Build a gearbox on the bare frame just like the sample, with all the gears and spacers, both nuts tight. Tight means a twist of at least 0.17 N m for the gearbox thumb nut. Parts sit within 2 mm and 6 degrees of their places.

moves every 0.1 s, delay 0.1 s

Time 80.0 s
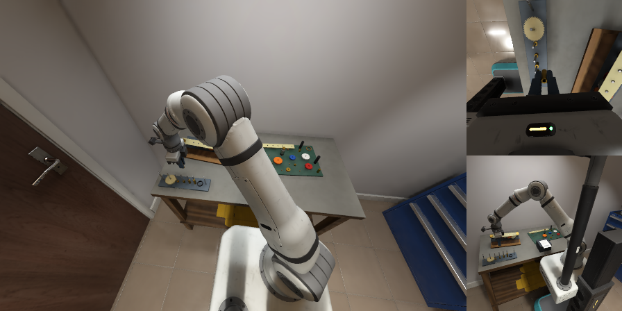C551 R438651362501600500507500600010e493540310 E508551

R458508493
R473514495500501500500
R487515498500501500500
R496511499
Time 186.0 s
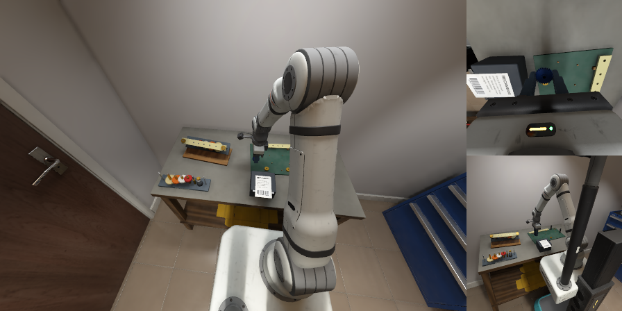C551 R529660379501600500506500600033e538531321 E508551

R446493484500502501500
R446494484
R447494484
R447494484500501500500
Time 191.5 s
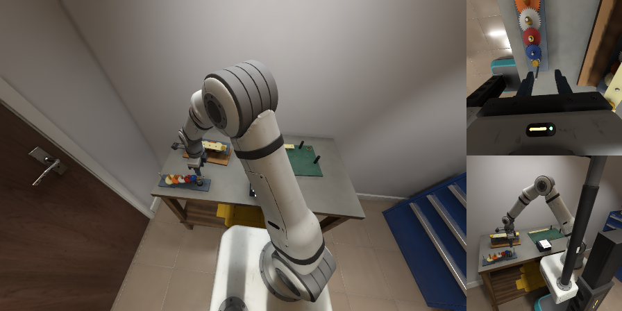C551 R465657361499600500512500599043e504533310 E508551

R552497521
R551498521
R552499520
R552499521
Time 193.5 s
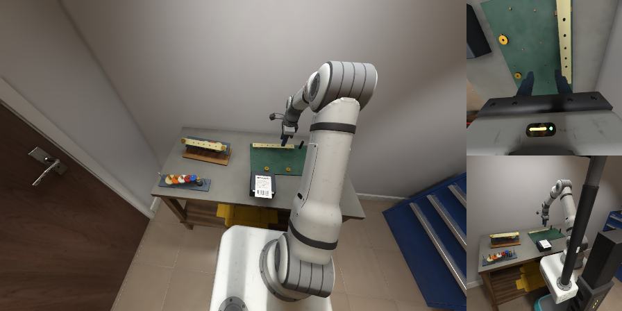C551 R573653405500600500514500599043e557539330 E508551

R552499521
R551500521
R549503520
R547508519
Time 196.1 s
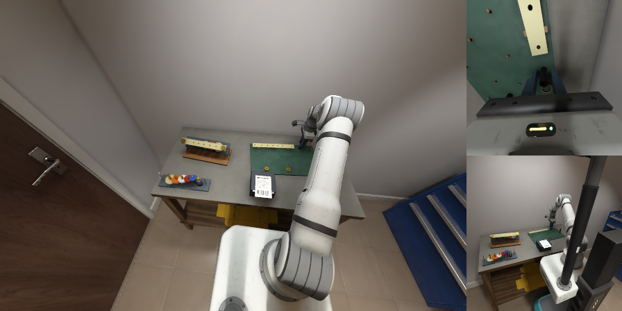C551 R608675419500600500514500599029e578568346 E508551

R500499500500500500471
hold
hold
hold
hold
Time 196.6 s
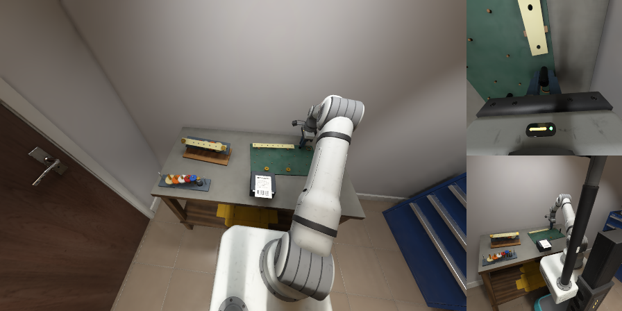C551 R608675419500600500514500599015e578568346 E508551

hold
R500498500
R500494500
R497486498
R493476496
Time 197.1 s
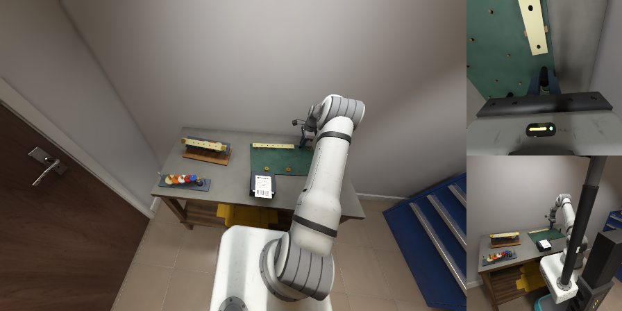C551 R608674419500600500514500599015e578567346 E508551

R481471492
R467473485
R456478480
R450484477
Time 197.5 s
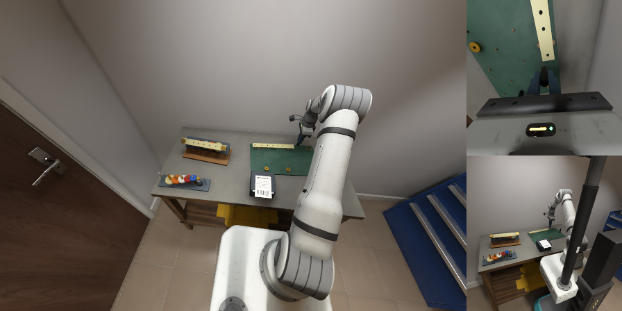C551 R598663414500600501514499599015e573557341 E508551

R449490477
R449493476
R449493476
R448493476
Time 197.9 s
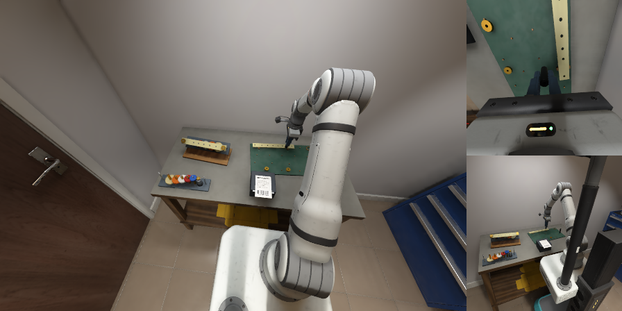C551 R577659405500600500514500599015e561544334 E508551

R448493477
R448493477499499500500
R449493477
R449493477
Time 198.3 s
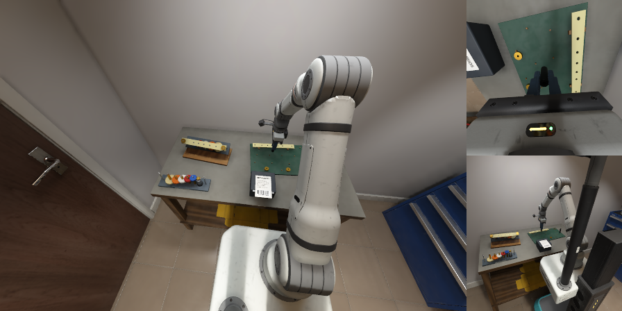C551 R555656395501600500513500599015e550536327 E508551

R449493476500500501500
R449493476
R448493477500499501500
R448493477
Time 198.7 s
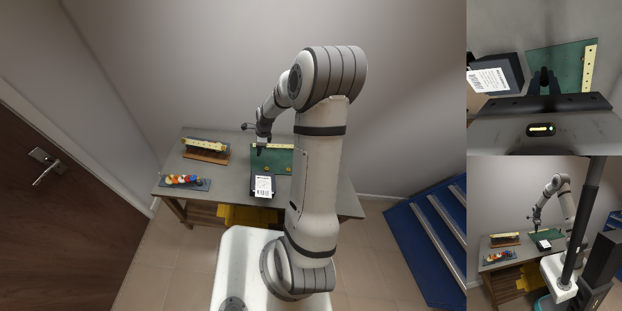C551 R533653385501600500513500599015e540530320 E508551

R449493477
R449493477
R448493477
R448494477
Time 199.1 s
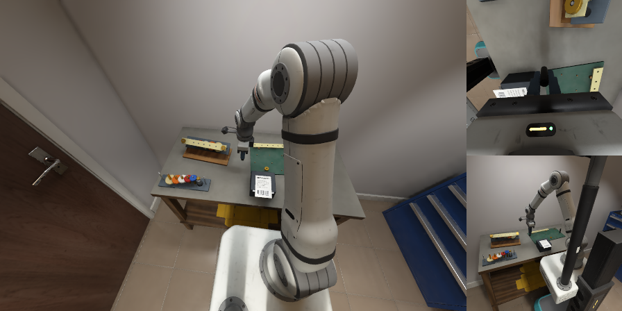C551 R511650376500600500513499599015e531527313 E508551

R449493477
R449493477499499500500
R448493477
R448494477
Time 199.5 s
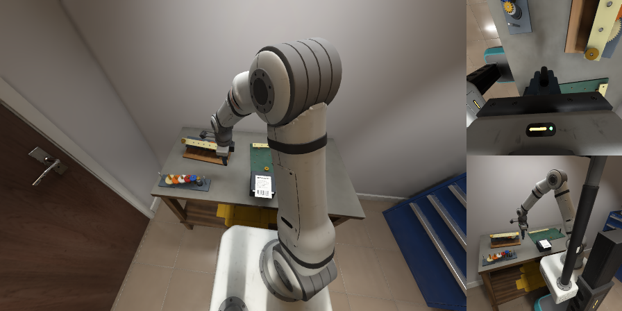C551 R490648366501600500512500599015e522525307 E508551

R450496477
R451500478500500501500
R459506482
R473513488
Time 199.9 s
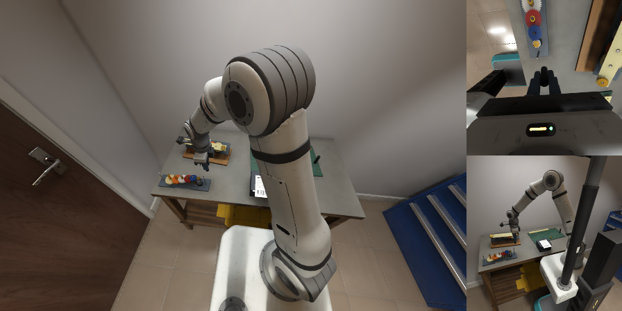C551 R469647356501600500512500599015e513526303 E508551

R487514495
R496512498
R499507500
R500503500
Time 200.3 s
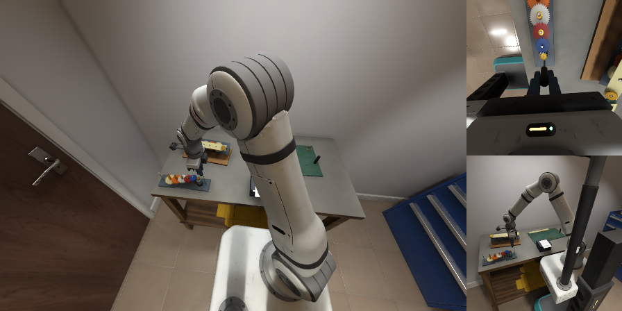C551 R464652354500600500512500599015e508528304 E508551

R500501500
hold
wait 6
R503500500
R505501500
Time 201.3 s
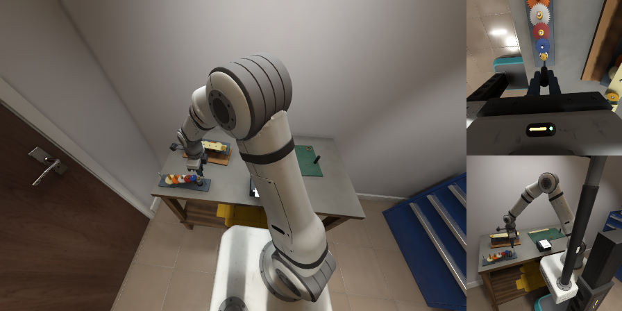C551 R464653354500600500512500599015e507529304 E508551

R506501499
R506500499
R504501499
hold
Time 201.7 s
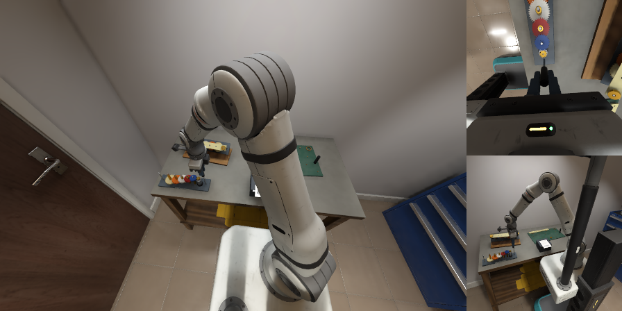C551 R466653354500600500512500599015e508528304 E508551

R500501500
R500501500
R500502500
R500503500
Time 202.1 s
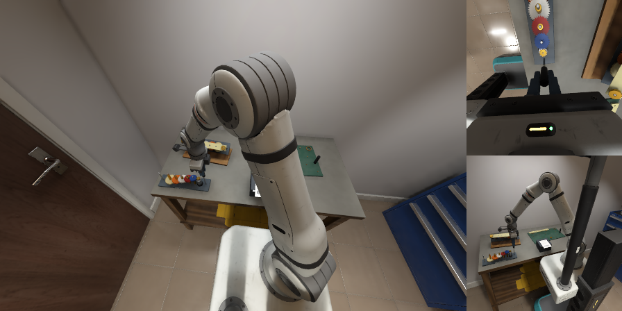C551 R466653354500600500512500599015e508528304 E508551

R500504500
R500505500
hold
hold
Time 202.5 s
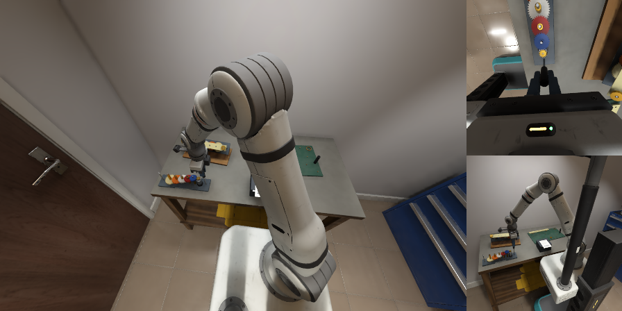C551 R466655354500600500512500599015e508529305 E508551

hold
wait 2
R500505500
R500511500
R500518500
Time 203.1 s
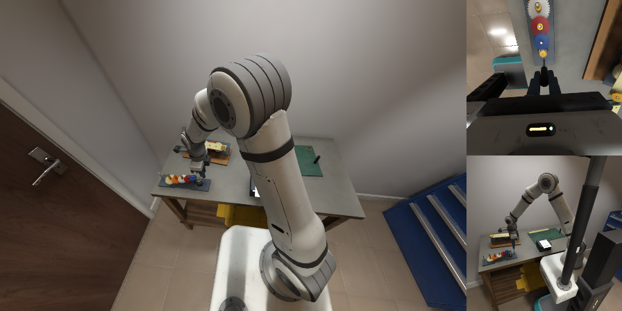C551 R466656354500600500512500599015e507530306 E508551

R500524500
R501528500
R500527500
R500524500
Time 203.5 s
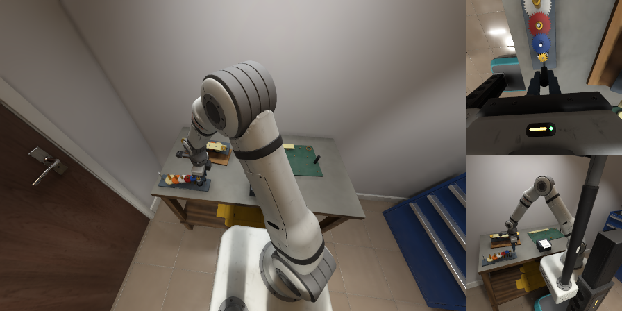C551 R466665354500600500512500599015e503534310 E508551

R500519500
R500513500
R500507500
hold
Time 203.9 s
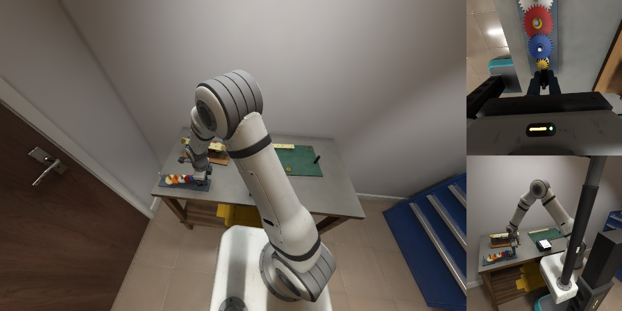C551 R466674354500600500512500599015e500538314 E508551

hold
hold
R500500500500500500514
hold
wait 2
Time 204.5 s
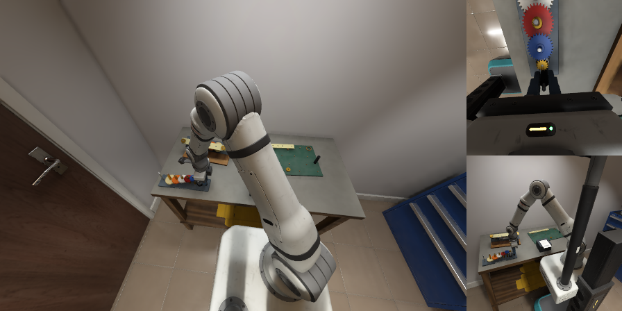C551 R466674354500600500512500599017e500539315 E508551

hold
hold
R500497500
R500491500
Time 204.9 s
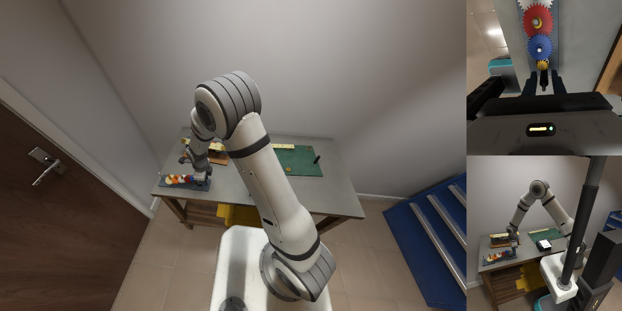C551 R466674354500600500512500599029e500539315 E508551

R500479500
R501465500
R507457501
R519457504
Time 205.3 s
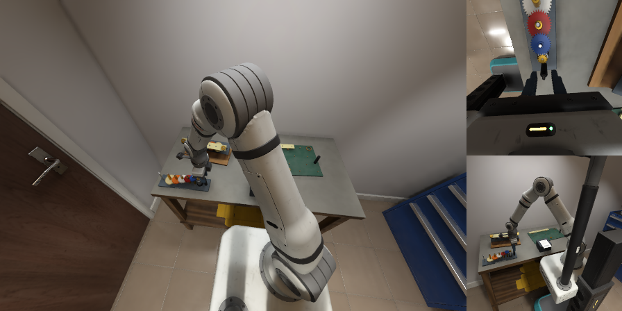C551 R466664354500600500512500599029e503534310 E508551

R533466508
R546479511
R552491512
R555497512
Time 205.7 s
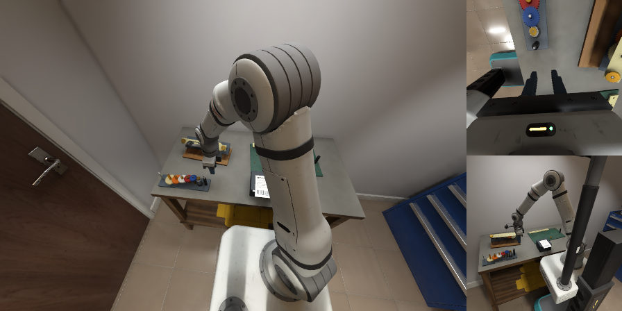C551 R482652357500600500512500599029e515526304 E508551

R555500513
R555500513
R555501513500499499500
R555501513
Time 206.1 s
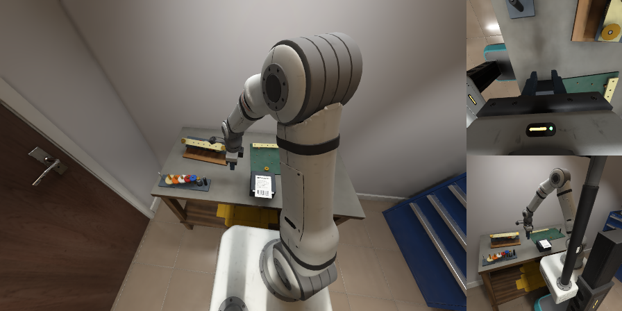C551 R504651363499600500512500599029e526523305 E508551

R555501513
R555500513
R555500513
R555500513
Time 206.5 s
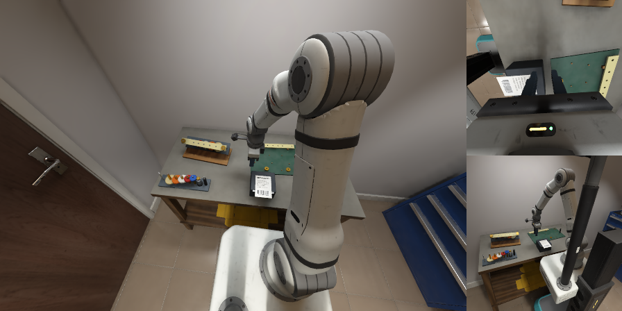C551 R527651368500600500511501599029e536523307 E508551

R555501513
R555501513
R555501514
R555501514
